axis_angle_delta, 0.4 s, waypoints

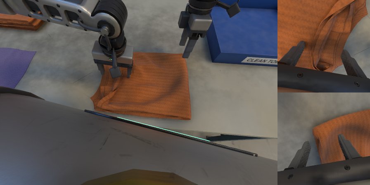R 453 -68 903, -18 -3 -98, -97 -19 18, 64. L 314 158 862, -2 13 -99, -17 98 13, 84. Base. Head 14 66. Camera 98 15 1227, 40 10 -91, 25 -97 0

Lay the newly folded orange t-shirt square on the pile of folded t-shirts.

right position: 0.6 0.1 -0.1; rotation: -0.01 0.10 -0.99 1.3
left position: -1.2 9.0 -0.1; rotation: 0.78 0.24 -0.58 3.8
base: 0.0 0.0 0.0
